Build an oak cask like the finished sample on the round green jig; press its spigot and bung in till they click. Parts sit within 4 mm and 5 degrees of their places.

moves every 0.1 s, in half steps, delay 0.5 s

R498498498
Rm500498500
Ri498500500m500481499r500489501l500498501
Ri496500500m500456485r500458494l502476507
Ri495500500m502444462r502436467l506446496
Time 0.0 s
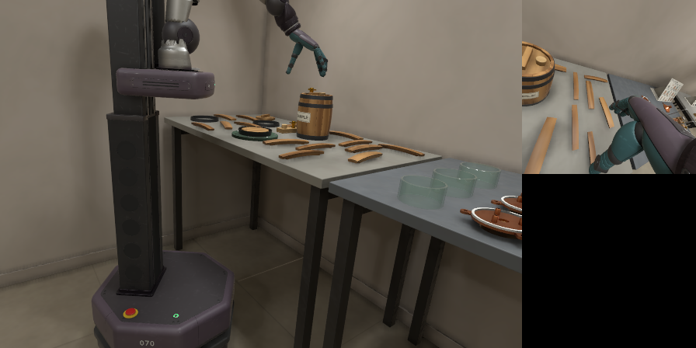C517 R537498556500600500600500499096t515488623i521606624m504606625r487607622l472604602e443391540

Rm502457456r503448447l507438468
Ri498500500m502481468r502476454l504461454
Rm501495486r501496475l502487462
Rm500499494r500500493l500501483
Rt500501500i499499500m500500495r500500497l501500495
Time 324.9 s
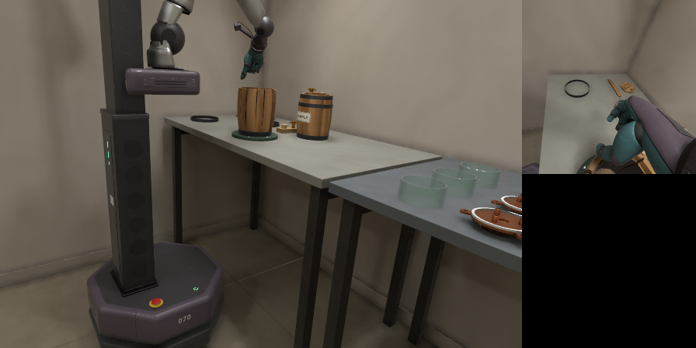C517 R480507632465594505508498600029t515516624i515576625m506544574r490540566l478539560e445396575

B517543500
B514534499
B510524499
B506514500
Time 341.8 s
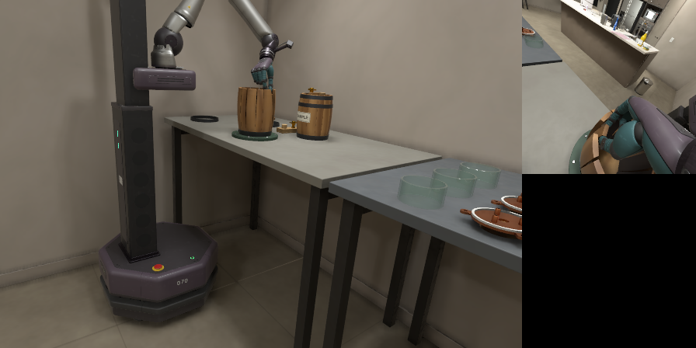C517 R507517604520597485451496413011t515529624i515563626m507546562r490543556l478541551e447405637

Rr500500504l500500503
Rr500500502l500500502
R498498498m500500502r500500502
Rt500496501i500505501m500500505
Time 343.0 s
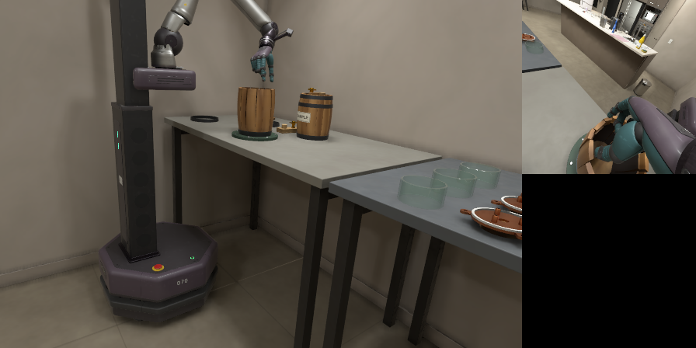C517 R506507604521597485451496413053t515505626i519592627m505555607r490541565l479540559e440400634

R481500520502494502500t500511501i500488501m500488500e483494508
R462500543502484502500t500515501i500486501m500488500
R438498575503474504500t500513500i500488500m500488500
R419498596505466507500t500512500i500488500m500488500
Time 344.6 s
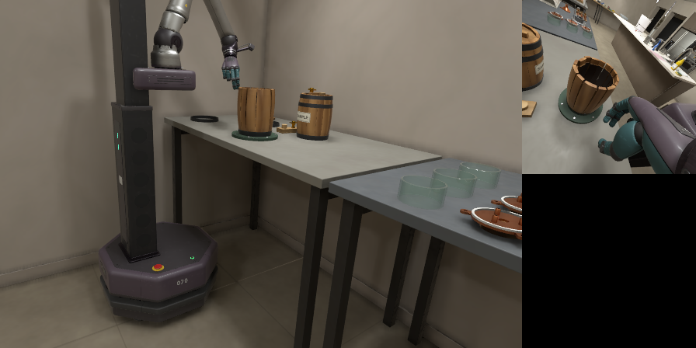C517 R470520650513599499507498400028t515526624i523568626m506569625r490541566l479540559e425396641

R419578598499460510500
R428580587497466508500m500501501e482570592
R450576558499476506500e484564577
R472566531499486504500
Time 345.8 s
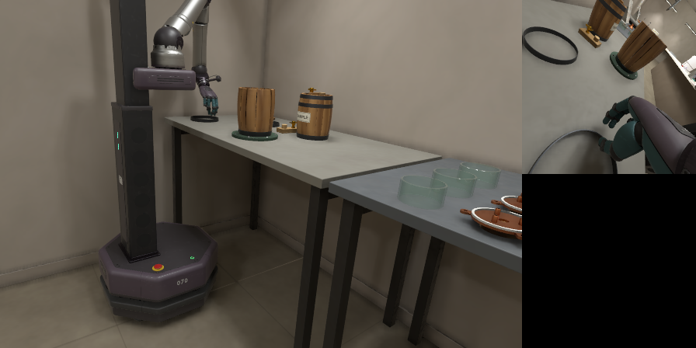C517 R438556690500600500558500419024t515527624i523566625m506566626r490541566l479540559e425422681

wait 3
R498514498t500504500i500496500m500494499
R498532498
R500542498t500504500i500496500m500495500
R500540498t500503500i500496500m500496500
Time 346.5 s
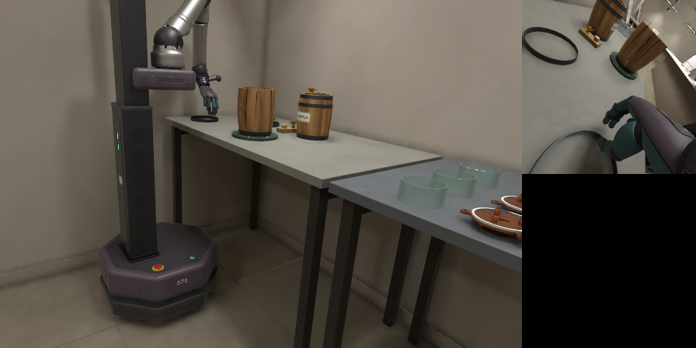C517 R438555691500600500558500419024t515527624i523566625m506566626r490541566l479540559e425421681

R501526496t500503500i500496500m500496500
Rt500503500i500496500m500495500
Rt499503500i500496500m500496500
Rt499503500i500496500m500496500
Rt500504500i500495500m500495500
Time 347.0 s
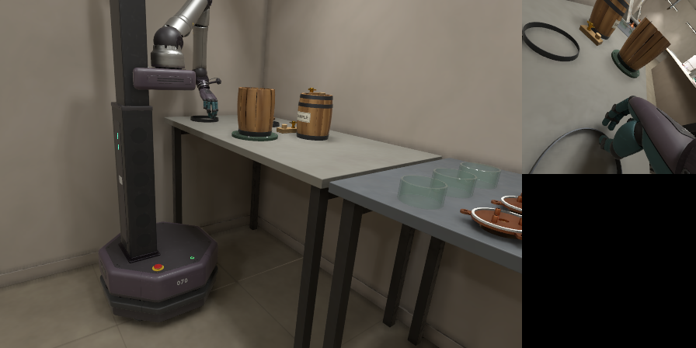C517 R438560691500600500558500419016t515531624i523562625m506561625r490541566l479540559e425425683

Rt500498500i500495500
Rt500499500i500498500m500499500
Rt501511496i499495498m499495497r500500499
Rt503528489i497489494m499488493r500500497l500500498
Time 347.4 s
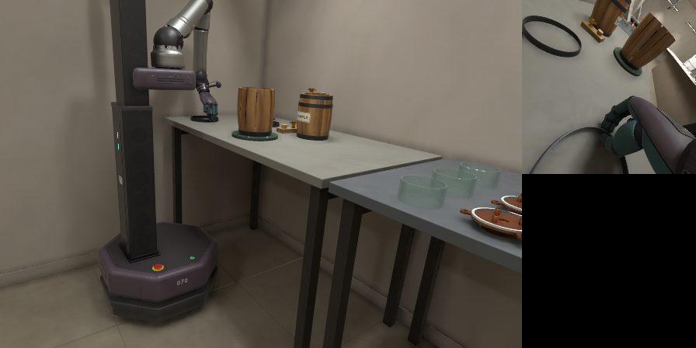C517 R438563690500600500558500419008t515534624i523557625m506556625r490541566l479540559e425428685

R498496498t505539479i496483490m498482488
R500486498t505536480i496483491r500500497l501500497
R500472498m496482489r500500497
R500452498l501500498
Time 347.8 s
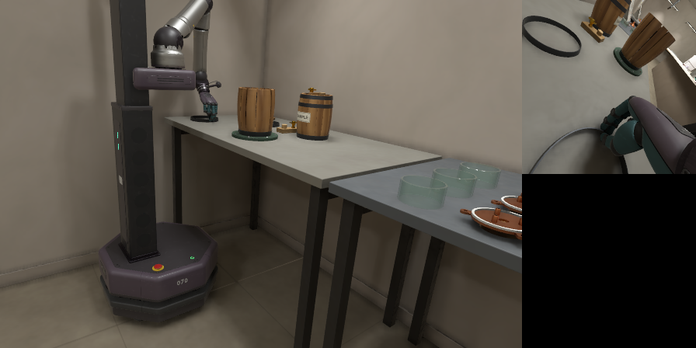C517 R438563690500600500558500419002t515535624i524552625m506552625r490541566l479540559e425428685

R499434496i496482491r500500497l500500498e489448460
R499422496
R498422498r500500497l500500498
R500446498
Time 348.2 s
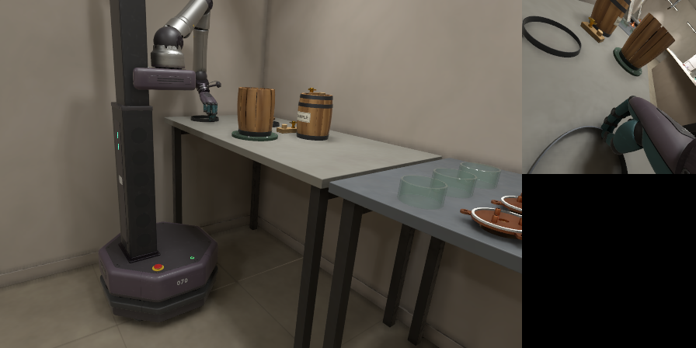C517 R438563691500600500558500419000t515540623i522551624m507550624r490540563l479540557e425427685

R500474498i495483491r500501497l500501498
hold
hold
Rr499501499l500501499
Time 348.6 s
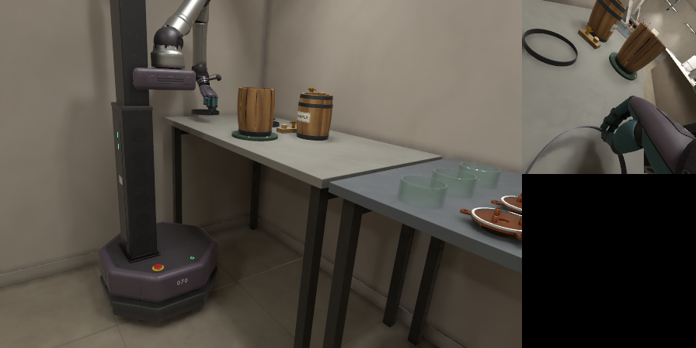C517 R438552690500600500558500419000t515540623i524550624m506550624r490540560l479540555e424419679

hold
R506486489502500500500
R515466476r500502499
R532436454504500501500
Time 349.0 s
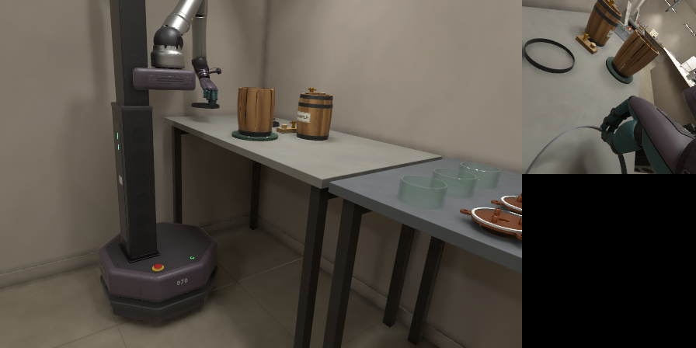C517 R438546690500600500558500419000t515540623i523551624m506550624r491541557l479541552e424414674

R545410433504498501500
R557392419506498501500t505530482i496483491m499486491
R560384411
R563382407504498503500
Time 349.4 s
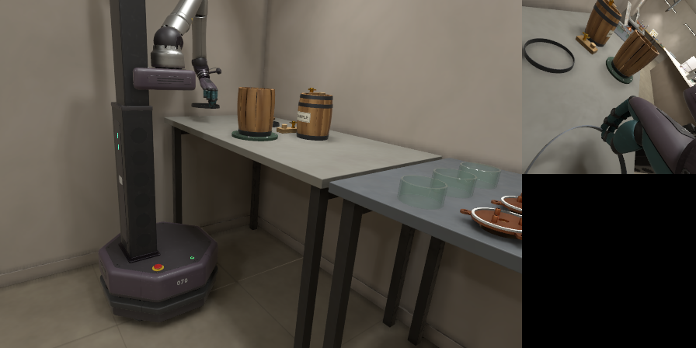C517 R438545690500600500558500419000t515540623i523551624m506550624r490542556l478542551e424414674

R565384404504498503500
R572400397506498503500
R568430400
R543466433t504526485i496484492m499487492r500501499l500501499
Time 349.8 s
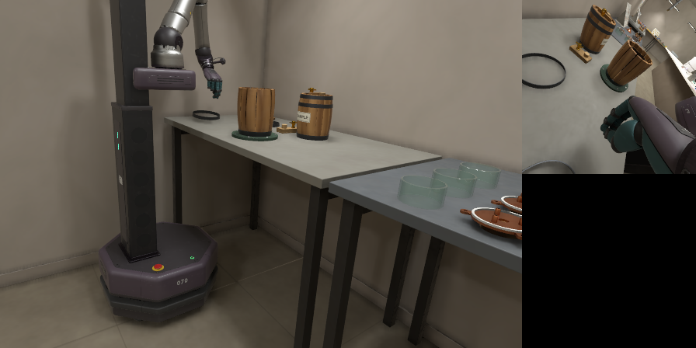C517 R446531680499600503559503419000t515546621i523550624m505546623r490543556l478542551e423402657

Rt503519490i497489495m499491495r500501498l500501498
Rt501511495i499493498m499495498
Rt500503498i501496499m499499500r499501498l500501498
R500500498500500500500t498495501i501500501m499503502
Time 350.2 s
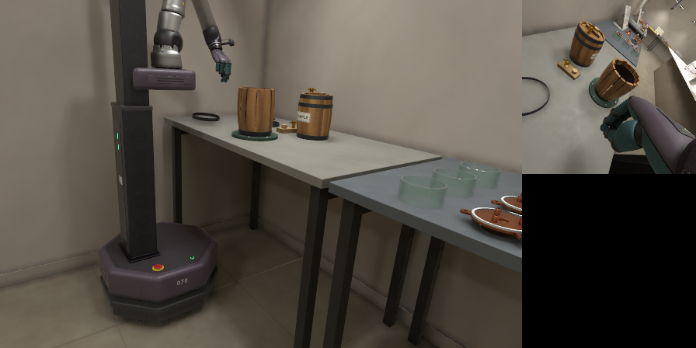C517 R457511663497600506560506420000t515547621i523550624m505546623r490543556l478542551e413391629

Rr500499501l500499501
Rr500498503l501498503
Rm500502501r500498505l501498504
Rr500499504l501499504
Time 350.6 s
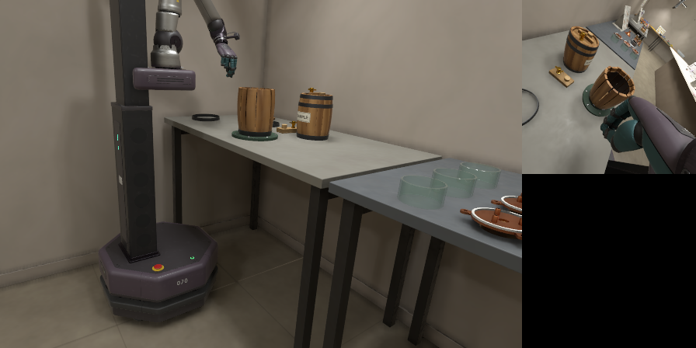C517 R463506655497600507560507420000t516546621i524551625m506547623r490544554l478543550e408390622

Rr500499503l501499503
Ri499499499
Rr500500501
Rr500500501
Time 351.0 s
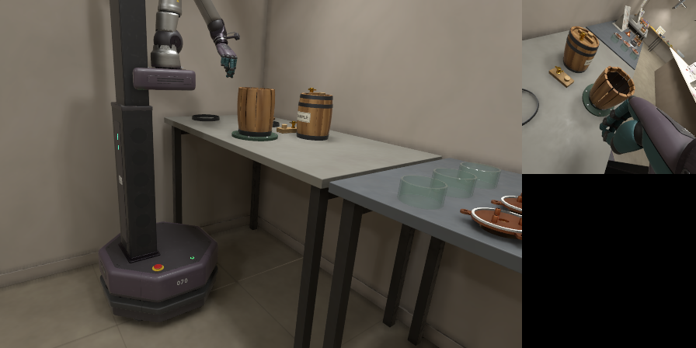C517 R463506655497600506560507420000t516542622i525552626m505548624r490543555l478542550e408390622

R495506509500492500500t499498500i500501500m500502500r500500501l500500501
R490518529500480500500t499492501i501507501m500509501r500500502l500500502
R482536558498460500500t499487502i501513501m500515501
R475552585498444498500t499487501i500514500m501515500r500500502l500500502
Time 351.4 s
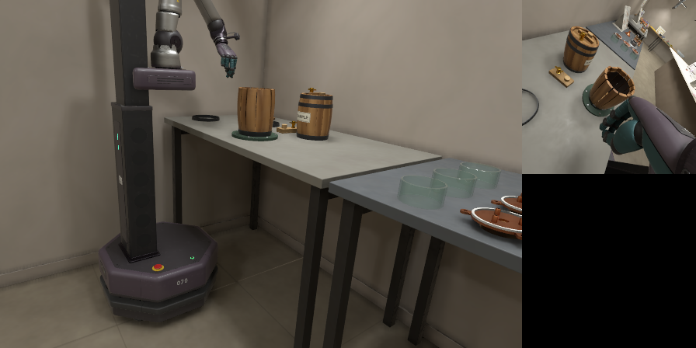C517 R463506655497600506560507420000t515541622i525551626m505549625r490541559l479540554e408390622

R468564605498430498500t500492501r500500502l500500502
R463570616498424498500r500500502
R460572620498422498500r500500502l500500502
R460572622501420496500t501500500i499500500r500500502
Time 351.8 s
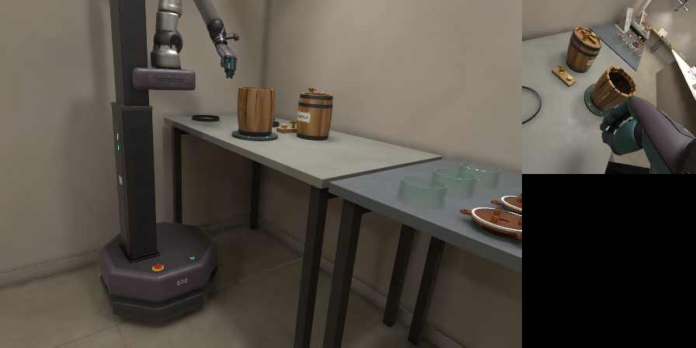C517 R462508657497600506564507423000t515539622i524552625m505552625r490541561l478540555e409390623

R462574620501420496500
R460574620503420496500r500499501l501499501
R460574620503420496500r500499501
R462572620503420496500
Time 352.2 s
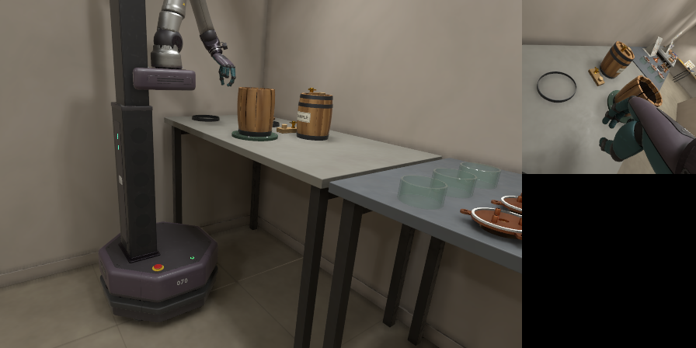C517 R457518674496600503588505454024t514527624i524566625m506567625r490541563l478540558e417393635

R465574612503424496500
R469578601503432496500
R476576574502448498500
R486568543502470498500
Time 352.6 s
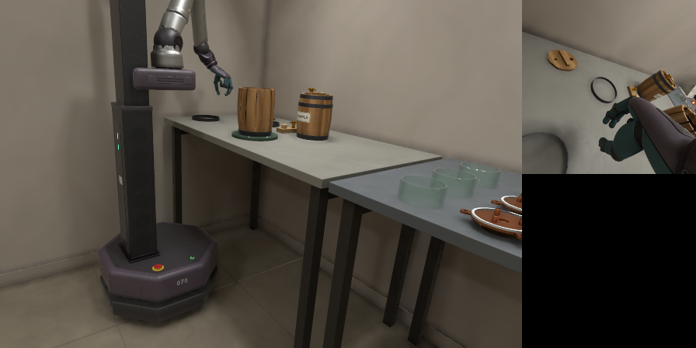C517 R451532697497600500600503501025t515527624i523566625m506567625r490541565l478540559e423401654

R496546518502486500500
R499522504
hold
hold
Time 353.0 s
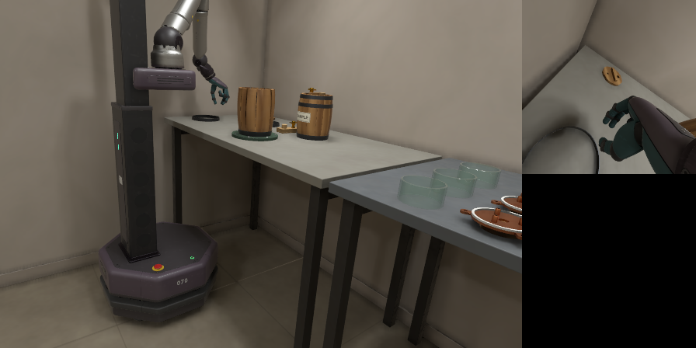C517 R444546717499600499588501547024t515527624i523566625m506567625r490540566l479539560e426412670

R500502498i500499500m500499500
R500516500t500504501i500495500m500495500
R500530502
R498540502t500504500i500495500m500495500
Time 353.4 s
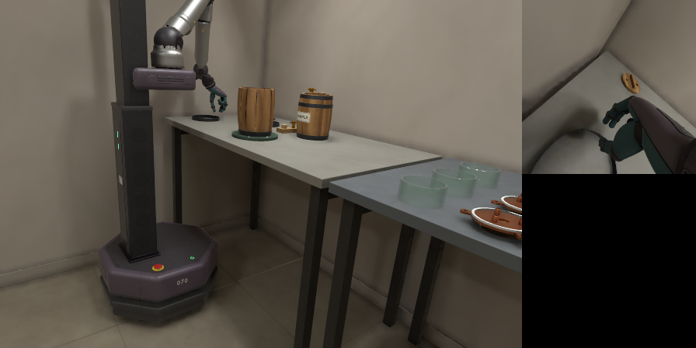C517 R442555723499600500581501559024t515527624i523566625m506567625r490540566l479539560e430420677

R498538500t500506500i500494500m500495500
R498526498t500506500i500495500m500495500
Rt500505500i500494500m500495500
Rt500505500i500494500m500495500
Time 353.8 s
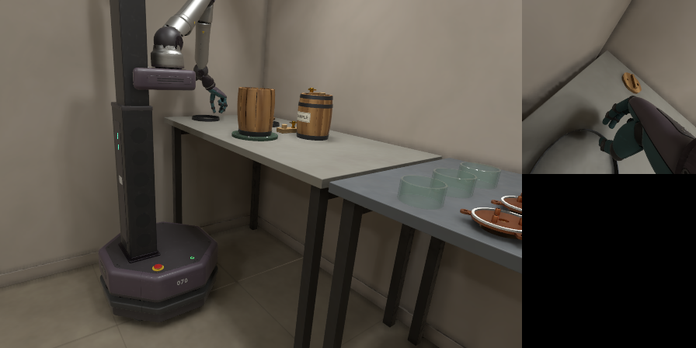C517 R442557724499600500581501559021t515528624i523563626m506564625r490540566l479539560e430421678

Rt500505500i500494500m500495500
Rt500505500m500495500
Rm500499499
Rt502516494i498491496m500494496r500500499l500500499
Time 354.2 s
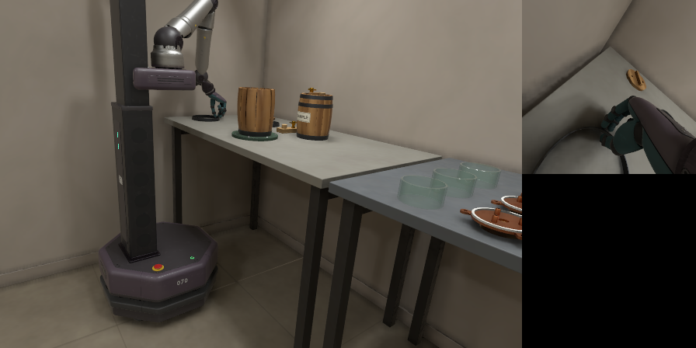C517 R442563724499600500581501559008t515535625i523557626m506558625r490540566l479539560e432427682

Rt504530484i496484492m499487491r500500497l500500497
Rt506539476i494479489m498482489l501500497
R500496498r500500497
R500486498t505538477i492482491r500500497l501501497
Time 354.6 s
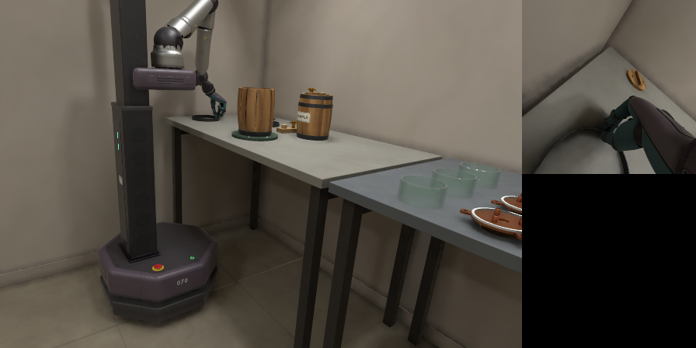C517 R442563724499600500581500559000t515539625i524552626m506553626r490540566l479539560e432427682

R500472498i493481490m497482490
R498450498i494480490r500500497
R498432498i494479489r500500497l500500498
R499422496
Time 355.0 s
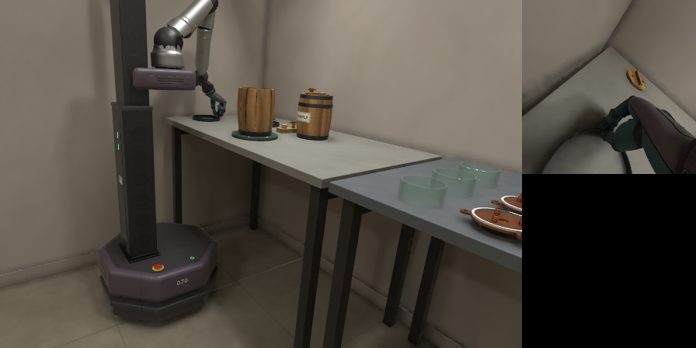C517 R442564724499600500581500559000t515541624i525550625m508552624r490540563l479539557e432427682

R501424496t507538477m498483490r500501497l500500498
R500446498
hold
R500492498r499501499l500501499
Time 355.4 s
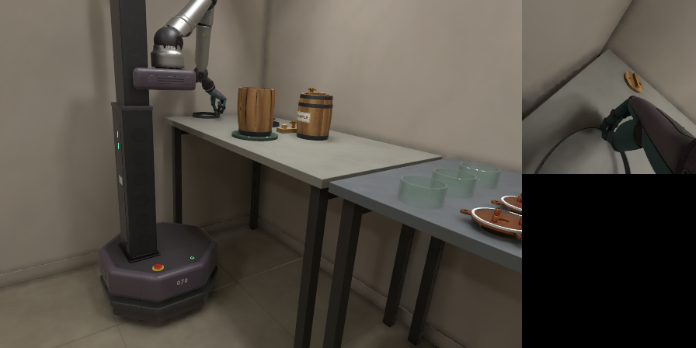C517 R442558724500600500581500559000t515541624i524550625m507552624r490540560l479540554e431424680

hold
hold
R507476481500492500500r500502499l500501499
R515450466500480502500
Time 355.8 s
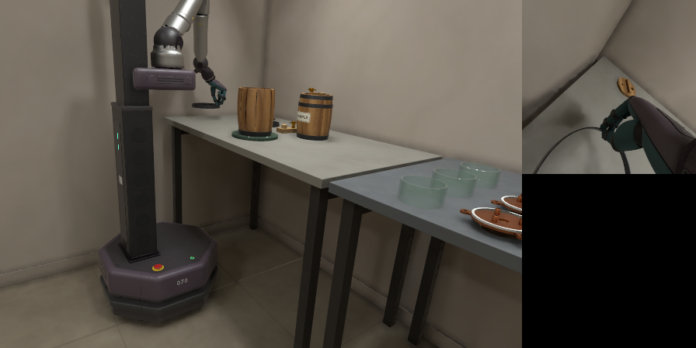C517 R442546724500600500581500559000t515541624i523550625m506552624r490541557l479540552e426413672

R526416443499466504500
R534394426497456504500
R538378414496448503500
R538374408496444503500
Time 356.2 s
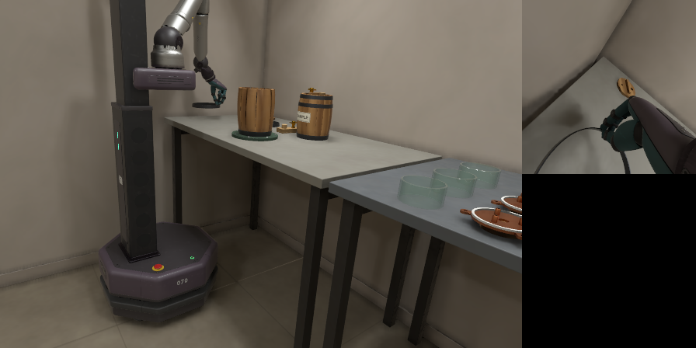C517 R442546724500600500581500559000t515541624i523550625m506552624r490542556l478541551e426413671

R541376403495442505500
R546388393495442505500
R554418378494442503500
R560448365494442503500
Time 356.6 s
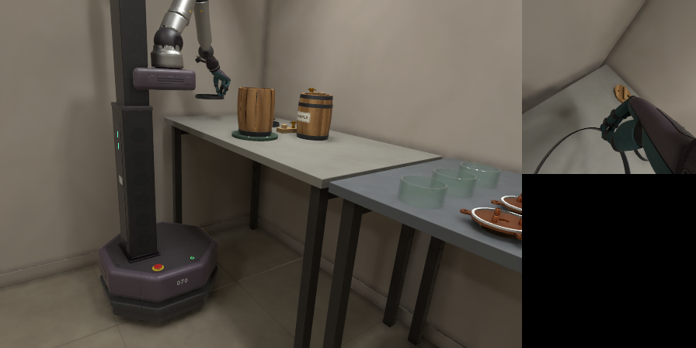C517 R447531714498600499566502575000t515541624i523550625m506552624r490543556l478542551e425402655

R565476357494442503500
R566492353496442503500
R568502352496442501500
R568504352494444501500
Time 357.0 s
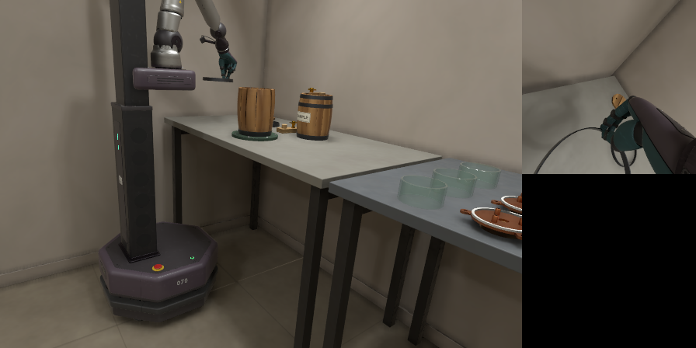C517 R454509696497600495536505593000t515541624i523550625m506552624r490543556l478542551e413391628

R568504352492444501500
R568504352492444501500
R563508359494446499500
R557512374494452499500
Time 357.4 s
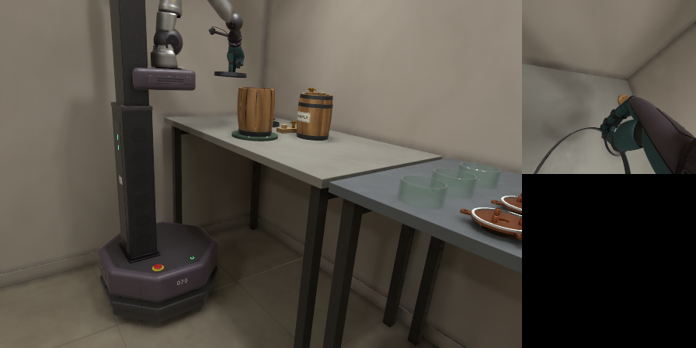C517 R465505671499600491501509600000t515541624i523550625m506552624r490543556l478542551e411390621

R540526408496466499500
R525534445496480499500
R511530475
hold
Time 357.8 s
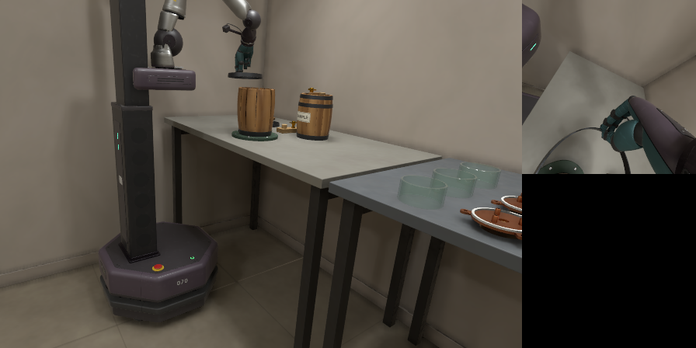C517 R477505644502599488467512593000t515541624i523550625m506552624r490543556l478542551e422392623

hold
hold
hold
hold
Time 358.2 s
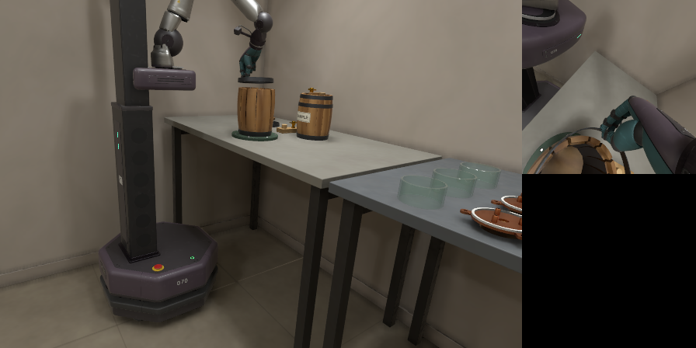C517 R484510629505599487449513585000t515541624i523550625m506552624r490543556l478542551e434396623

R498500500
hold
hold
R498506502498498498500
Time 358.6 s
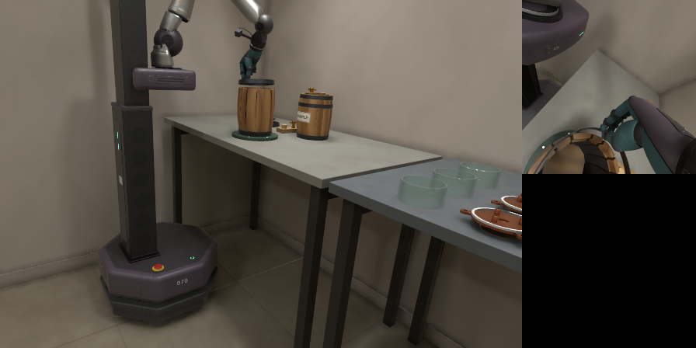C517 R484511628505599487449514585000t515541624i523550625m506552624r490543556l478542551e436396623

R498512502
R498514500m499484491
R502512498
R509506493499500504500
R515502490501500506500
R518498484503502510500
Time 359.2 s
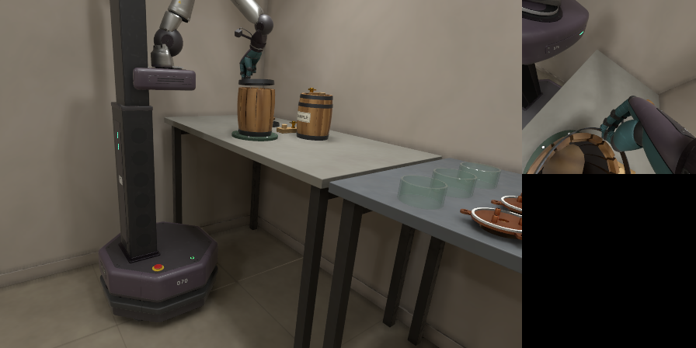C517 R484512629505599486448514584000t515541624i523550625m506552624r490543556l478542551e436396623

R516498482505502511500
R509498481505502511500
R502498482507500511500
R498498484505500509500
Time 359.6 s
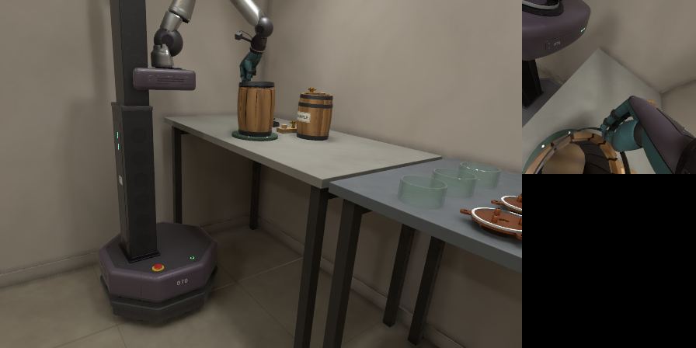C517 R485514629505599486448515584000t515541624i523550625m505552624r490543556l478542551e438397623

R494498483505500507500
R492498487505500507500
R489500491505500505500
R486500496506500503500e504502503
